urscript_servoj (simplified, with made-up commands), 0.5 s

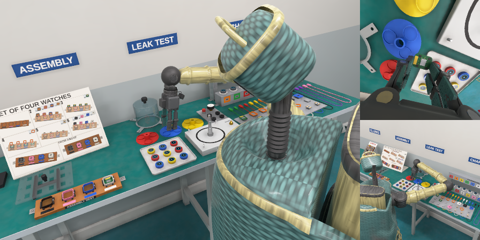R joints 99 66 96 120 102 90 -10, 627 -283 863, 7 16 -98, -91 42 1, 40. Torso joints 414. Base. Camera -84 484 1459, 56 -67 -49, -80 -59 -11
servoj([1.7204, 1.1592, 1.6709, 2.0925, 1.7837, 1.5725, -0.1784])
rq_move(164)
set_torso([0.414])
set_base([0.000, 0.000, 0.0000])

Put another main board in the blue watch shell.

servoj([1.7150, 0.8545, 1.6511, 1.9721, 1.7390, 1.5849, 0.0278])
rq_move(172)
set_torso([0.417])
set_base([0.000, 0.000, -0.0002])
